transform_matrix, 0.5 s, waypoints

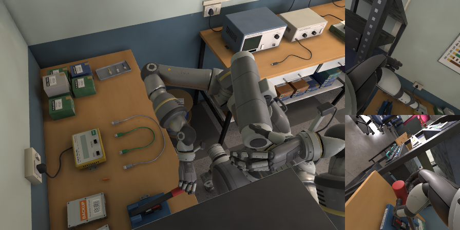R 517 83 126, 29 21 -93, 8 97 24, 17, tips 14 19 91, 14 60 91, 6 37 64, -8 34 56, -18 33 50. L 436 167 546, 54 -79 -30, -83 -55 -8, 81, tips 13 10 103, 18 -89 104, 3 -89 105, -11 -90 102, -24 -88 86. Camera 690 371 1004, -22 -57 -79, -93 36 1
right matrix: -0.953 0.084 0.290 0.517 0.148 0.967 0.208 0.083 -0.263 0.241 -0.934 0.126; gripper: 0.017; thumb: 0.014 0.019 0.091; index: 0.014 0.060 0.091; middle: 0.006 0.037 0.064; ring: -0.008 0.034 0.056; little: -0.018 0.033 0.050
left matrix: 0.103 -0.833 0.544 0.436 -0.288 -0.548 -0.785 0.167 0.952 -0.076 -0.296 0.546; gripper: 0.081; thumb: 0.013 0.010 0.103; index: 0.018 -0.089 0.104; middle: 0.003 -0.089 0.105; ring: -0.011 -0.090 0.102; little: -0.024 -0.088 0.086

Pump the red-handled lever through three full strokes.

right matrix: -0.975 0.199 0.103 0.591 0.212 0.968 0.137 0.083 -0.073 0.156 -0.985 0.227; gripper: 0.016; thumb: 0.014 0.019 0.090; middle: 0.005 0.037 0.062; ring: -0.009 0.034 0.056; little: -0.018 0.033 0.051
left matrix: 0.104 -0.833 0.544 0.436 -0.288 -0.548 -0.785 0.167 0.952 -0.075 -0.297 0.546
